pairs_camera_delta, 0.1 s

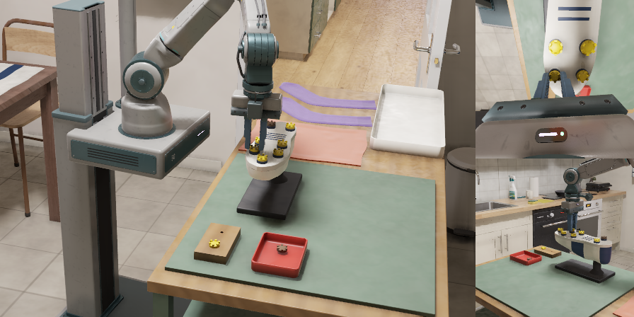R 39 -34 1649, -4 91 41, 99 10 -13, 21. Base. Camera 1712, 4 -91 -41

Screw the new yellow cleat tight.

position x=+0 y=+0 z=+1 rotation rx=-1.1 ry=+27.2 rz=+12.3 grip=-21 | base forward=+0 left=+0 turn_left=+0.0
